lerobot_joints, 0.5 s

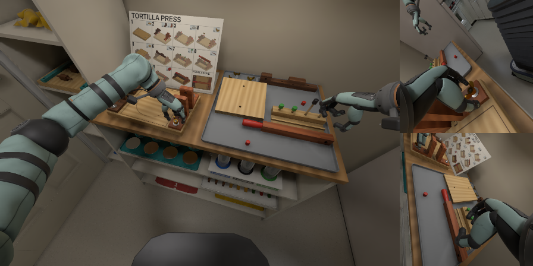R joints 58 112 -50 128 106 -50 35, 430 -339 176, 0 0 -100, 94 34 0, 14, tips 14 21 90, 14 58 92, 5 37 62. L joints 69 39 -48 72 131 -98 -36, 538 95 60, 0 0 -100, 27 96 0, 26, tips 13 -13 104, 13 -67 106, 6 -37 61. Torso joints 230. Base. Camera 147 0 496, 60 1 -80, 1 -100 0
{"right_j1.pos": 57.7, "right_j2.pos": 111.9, "right_j3.pos": -49.7, "right_j4.pos": 127.8, "right_j5.pos": 106.3, "right_j6.pos": -50.1, "right_j7.pos": 34.9, "right_grip.pos": 17, "right_thumb_x.pos": 14.1, "right_thumb_y.pos": 20.9, "right_thumb_z.pos": 90.4, "right_index_x.pos": 14.2, "right_index_y.pos": 58.2, "right_index_z.pos": 91.5, "right_middle_x.pos": 5.4, "right_middle_y.pos": 36.7, "right_middle_z.pos": 62.0, "left_j1.pos": 69.3, "left_j2.pos": 39.0, "left_j3.pos": -47.6, "left_j4.pos": 72.3, "left_j5.pos": 131.2, "left_j6.pos": -97.9, "left_j7.pos": -36.0, "left_grip.pos": 33, "left_thumb_x.pos": 12.7, "left_thumb_y.pos": -12.6, "left_thumb_z.pos": 104.2, "left_index_x.pos": 12.8, "left_index_y.pos": -66.8, "left_index_z.pos": 105.6, "left_middle_x.pos": 5.5, "left_middle_y.pos": -36.5, "left_middle_z.pos": 61.3, "t1.pos": 229.8, "forward.pos": 0.0, "left.pos": 0.0, "turn_left.pos": 0.0}

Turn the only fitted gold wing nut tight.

{"right_j1.pos": 57.7, "right_j2.pos": 111.9, "right_j3.pos": -49.7, "right_j4.pos": 127.8, "right_j5.pos": 106.3, "right_j6.pos": -50.1, "right_j7.pos": 35.0, "right_grip.pos": 18, "right_thumb_x.pos": 14.2, "right_thumb_y.pos": 20.6, "right_thumb_z.pos": 90.4, "right_index_x.pos": 14.2, "right_index_y.pos": 58.3, "right_index_z.pos": 91.5, "right_middle_x.pos": 5.4, "right_middle_y.pos": 36.6, "right_middle_z.pos": 61.5, "left_j1.pos": 68.5, "left_j2.pos": 41.8, "left_j3.pos": -47.1, "left_j4.pos": 76.2, "left_j5.pos": 131.5, "left_j6.pos": -97.2, "left_j7.pos": -33.6, "left_grip.pos": 33, "left_thumb_x.pos": 12.8, "left_thumb_y.pos": -12.3, "left_thumb_z.pos": 104.2, "left_index_x.pos": 12.8, "left_index_y.pos": -67.1, "left_index_z.pos": 105.5, "left_middle_x.pos": 5.5, "left_middle_y.pos": -36.2, "left_middle_z.pos": 62.7, "t1.pos": 229.8, "forward.pos": -0.1, "left.pos": 0.0, "turn_left.pos": 0.0}
